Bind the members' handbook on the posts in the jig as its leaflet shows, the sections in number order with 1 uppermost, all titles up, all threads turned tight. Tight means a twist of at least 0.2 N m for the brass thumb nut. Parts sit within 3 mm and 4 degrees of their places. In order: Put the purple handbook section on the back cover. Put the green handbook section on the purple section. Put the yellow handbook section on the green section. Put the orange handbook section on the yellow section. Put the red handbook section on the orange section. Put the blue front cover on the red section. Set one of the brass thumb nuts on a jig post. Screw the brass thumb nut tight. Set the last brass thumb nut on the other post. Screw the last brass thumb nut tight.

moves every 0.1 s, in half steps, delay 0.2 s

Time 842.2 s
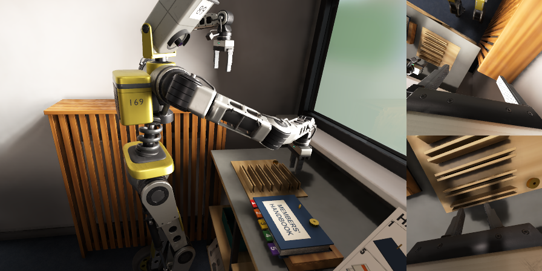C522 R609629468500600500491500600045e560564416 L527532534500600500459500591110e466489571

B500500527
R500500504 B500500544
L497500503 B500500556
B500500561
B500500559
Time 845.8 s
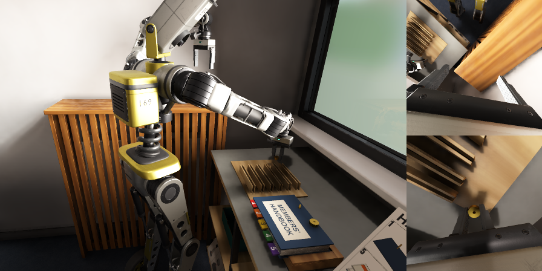C522 R602633505501600500419501558025e569565442 L505532550500600500436500577110e436489569

R512464403496462501500e516476406
R510476393496462501500e510478403
R505484388496462501500
R501488386494462501500
R499492387494460503500
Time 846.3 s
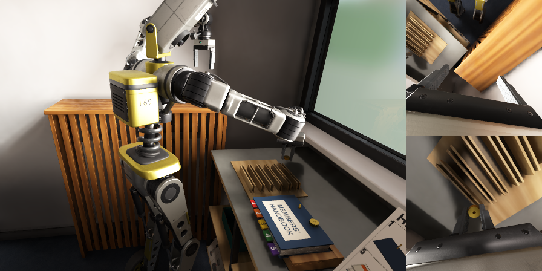C522 R605624482502600498405502531025e573560422 L505532550500600500436500577110e436489570

R495494387496460503500
R489492388496462503500
R485492389496462503500
R481492390499462504500
R477490390499462504500
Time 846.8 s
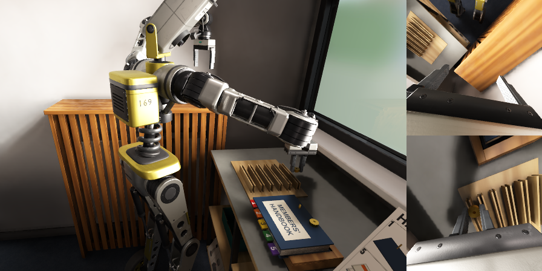C522 R603621449502600494400501491025e566551391 L505532549500600500436500577110e436489569

R471488391501462504500
R468486394503462504500
R464486397503464504500
R463486401505466503500
R465488417506472501500
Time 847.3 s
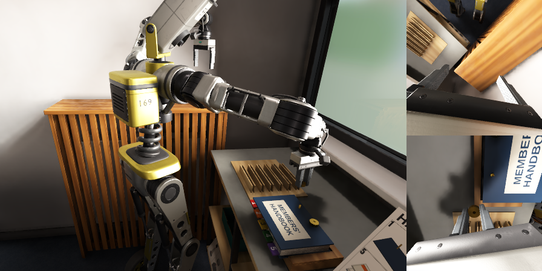C522 R597619423501600496408499460025e556539374 L505532550500600500436500577110e436489569

R473490438506478501500
R484496466
R494498489500496500500
R500500500
R502500500500500500500
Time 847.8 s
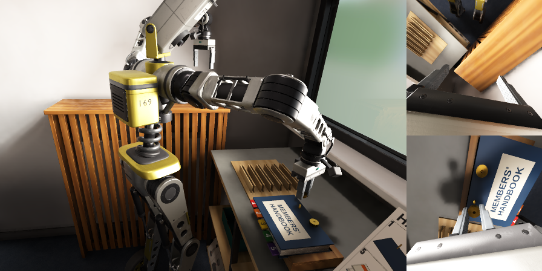C522 R590616406500600500418500443025e543525364 L505532550500600500436500577110e436489569

hold
R500500500
R500502500500498500500
R498512500500488500500
R498524498500478500500
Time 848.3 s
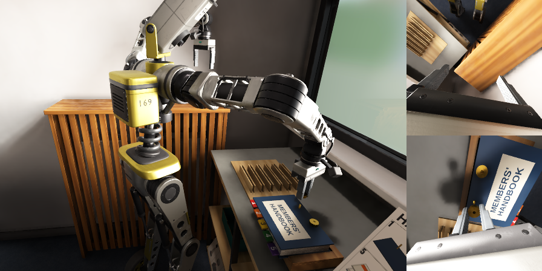C522 R590617406500600500418500443025e543525364 L505532550500600500436500577110e436489569

R498530498500470500500
R498528500500466500500
R500522500500464500500
R502516500500462500500
R500514500500464500500
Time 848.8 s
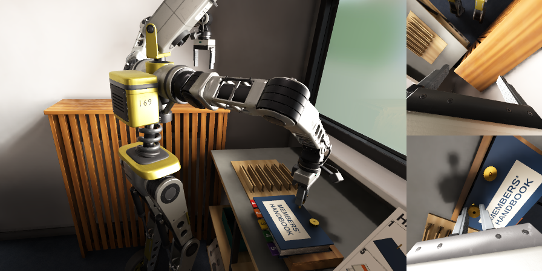C522 R589623406500600500434500425025e545527365 L505532550500600500436500577110e436489569

R498514500500468500500
R498514498500476500500
R498514498500482500500
hold
hold
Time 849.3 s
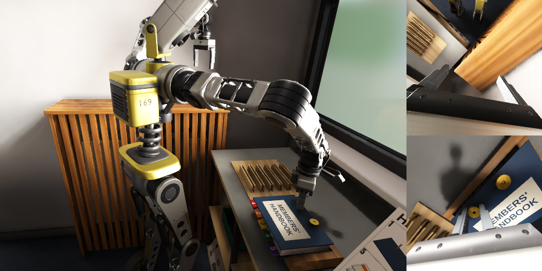C522 R590627406500600500458500409025e546529366 L505532550500600500436500577110e436489569

hold
R497502496498544502500
R497502496500588502500
R497502496500608500500e495506495
R497502496498610500500
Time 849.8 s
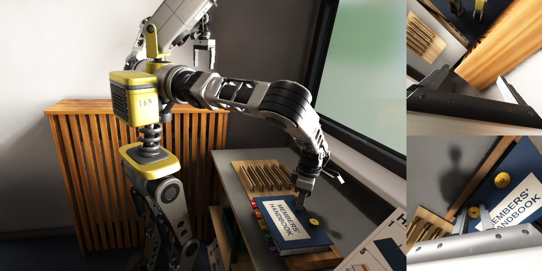C522 R590627406500600500442500418024e547529367 L505532550500600500436500577110e436489569

R497502496500612502500
R497502496500612502500
R497502496498610502500
R497502496498610500500
R497502496500610500500
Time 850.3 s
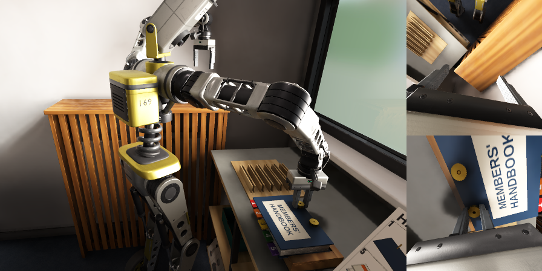C522 R590627406500600501400500504024e546530366 L505532550500600500436500577110e436489569

R497502496500610502500
R498502498500612502500
R498502498500612502500
R498502498500610502500
R498502498500608502500
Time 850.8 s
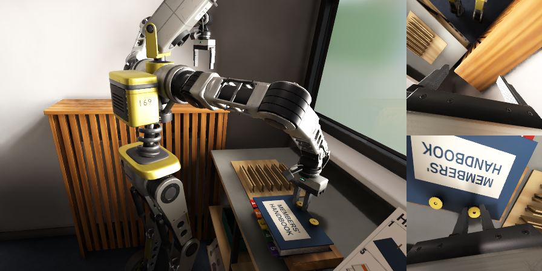C522 R590627406501600500450500587024e546529366 L505532550500600500436500577110e436489570

R498502498500610500500
R498502498500610500500
R498500498500608502500
R498500498500608502500e497508496
R498500498500610502500
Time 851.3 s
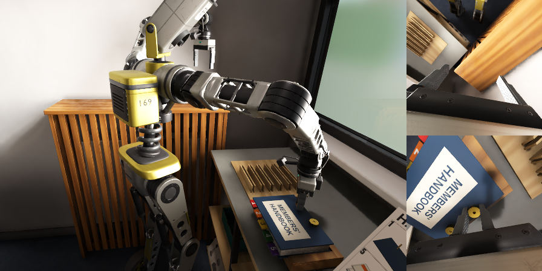C522 R590627406501600500546499589024e547529366 L505532550500600500436500577110e436489570

R498500498500610500500
R498500498500610500500
R498500498500608500500
R498500498500608500500
R498500498500602502521
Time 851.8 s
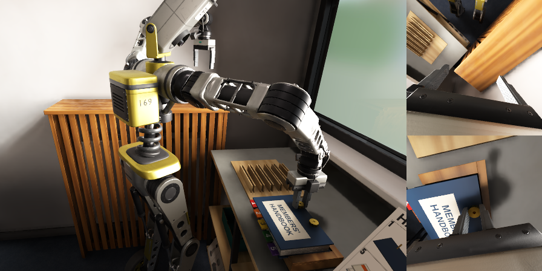C522 R590627406500600500600500499024e546530366 L505532550500600500436500577110e436489570

R498500498500568502500
R502500500500530500500
hold
R500500500500502498500
hold
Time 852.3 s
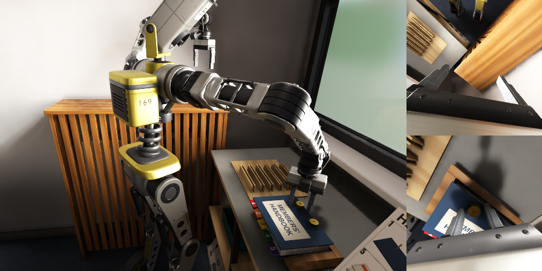C522 R589627406500600500586500450045e546530366 L505532549500600500436500577110e436489569

R500500500500500500500
hold
R500500500500492500500
R500500500500454500500
R500500500500412500500
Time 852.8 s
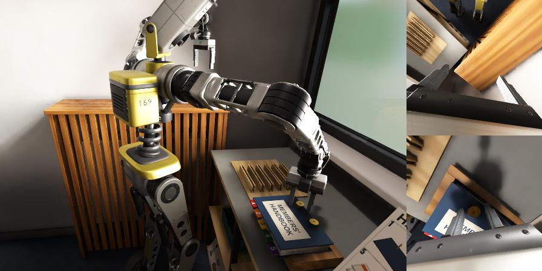C522 R589627406500600500587500450045e546530366 L505532550500600500436500577110e436489570

R500500500500392500500
R500500500500388500500
R500500500500388500500
R500500500500388500500
R500500500500388500500
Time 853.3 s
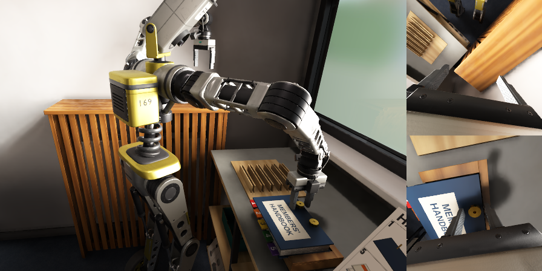C522 R589627406500600500595500531045e547530366 L505532550500600500436500577110e436489570

R500500500500388500500
R500500500500386500500e497508496
R500500498500386500500
R500500500500388500500
R500500500498388500500
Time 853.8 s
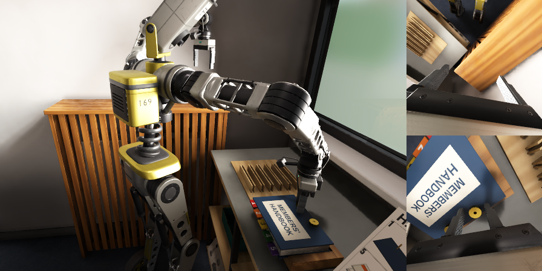C522 R589627406500600501510499599045e546530366 L505532550500600500436500577110e436489570

R500500502500388500500
R500500500500388500500
R500500500500388500500
R500500500500388500500
R500500500500388500500
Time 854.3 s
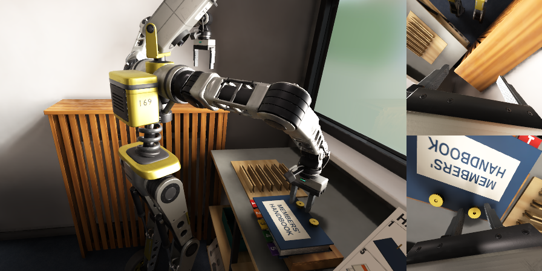C522 R589627406500600500420500560045e546530366 L505532550500600500436500577110e436489570

R500500500500388500500
R500500500500388500500
R500500500500386500500
R500500500500386500500
R500500500500388500500
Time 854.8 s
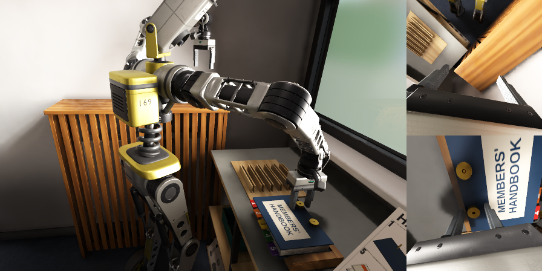C522 R589627406500600500404500471045e547530366 L505532550500600500436500577110e436489570

R500500500500388500500
R500500500500388500500
R500500500500388500500
R500500500500388500500e495506495
R500500500502388500500
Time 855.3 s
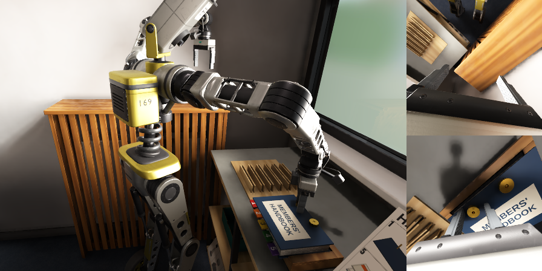C522 R589627406500600500487500401045e547529367 L505532550500600500436500577110e436489570

R500500500502394500460
R500500498500430500460
R500500500500470500460
R502500500500492500490
R500500500500498500490
